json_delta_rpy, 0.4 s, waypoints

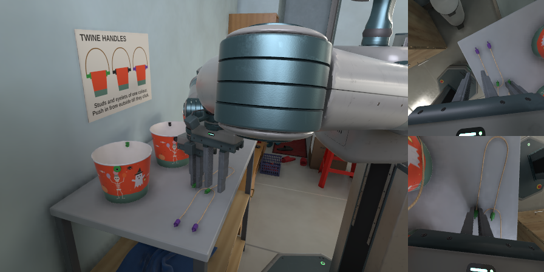R 524 -45 16, 0 1 -100, -81 58 1, 12. L 471 122 112, 0 0 -100, 80 -60 0, 30. Base. Camera 507 700 470, -1 -94 -35, -100 0 2

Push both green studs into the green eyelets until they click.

{"right": {"position": {"x": -16.1, "y": -62.8, "z": 106.2}, "grip": 0.00}, "left": {"position": {"x": 1.9, "y": -12.3, "z": -5.8}}}
